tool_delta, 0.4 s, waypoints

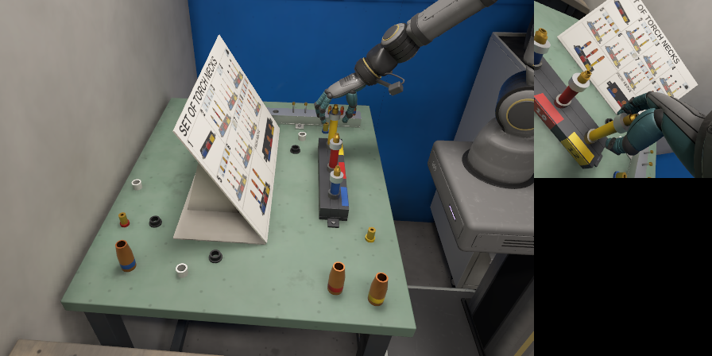R 159 510 828, -8 100 5, -100 -8 -3, 39, tips 12 14 104, 20 65 105, 5 66 105. Base. Camera 627, 0 64 77, 100 0 0

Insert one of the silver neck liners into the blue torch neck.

R496504438500500500501t500500500i500500500m500500500 B500500500
